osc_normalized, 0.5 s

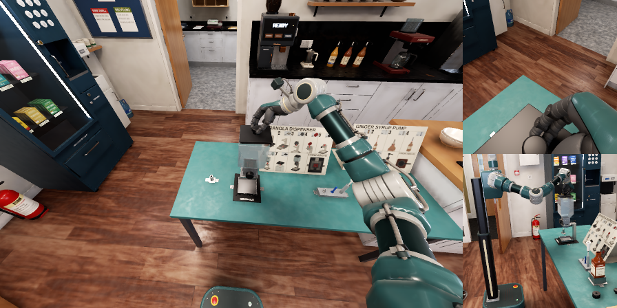R 632 -61 448, -27 44 -86, 93 34 -12, 22, tips 15 27 124, 23 65 125, 5 64 125, -11 43 55, -22 42 51. Base. Camera 135 2 820, 69 5 -73, 7 -100 0

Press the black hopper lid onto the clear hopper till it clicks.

[0.015, 0.016, -0.043, 0.000, 0.000, 0.000, 0.85, -0.007, 0.000, 0.001, 0.000, 0.000, 0.000, 0.000, 0.000, 0.000, 0.000, 0.000, 0.000, 0.000, 0.000, 0.000, 0.000, 0.000, 0.000]
